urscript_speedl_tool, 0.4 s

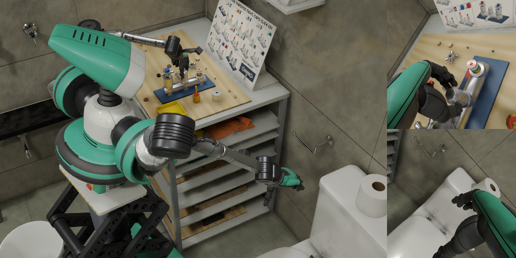R 234 1113 929, 0 100 0, 78 0 63, 96, tips 15 -12 123, 21 106 124, 4 106 125, -13 107 122, -28 104 102. L -82 1107 1606, 0 100 0, -16 0 -99, 33, tips 15 -22 125, 24 -70 125, 6 -70 126, -10 -40 66, -21 -39 59. Base. Camera 2045, -2 67 75, 100 4 0

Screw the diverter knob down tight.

speedl(in_tool([0.000, 0.000, 0.000, 0.00, 0.00, 0.00]), a=5) # right
rq_move(0) # right
set_thumb([0.000, 0.000, 0.000]) # right
set_index([0.000, 0.000, 0.000]) # right
set_middle([0.000, 0.000, 0.000]) # right
set_ring([0.000, 0.000, 0.000]) # right
set_little([0.000, 0.000, 0.000]) # right
speedl(in_tool([-0.001, 0.000, 0.001, 0.00, 0.00, -0.01]), a=5) # left
rq_move(181) # left
set_thumb([0.000, -0.003, -0.002]) # left
set_index([0.000, 0.008, 0.001]) # left
set_middle([0.000, 0.010, -0.001]) # left
set_ring([0.000, 0.000, 0.000]) # left
set_little([0.000, 0.000, 0.000]) # left
set_base([0.000, 0.000, 0.000])
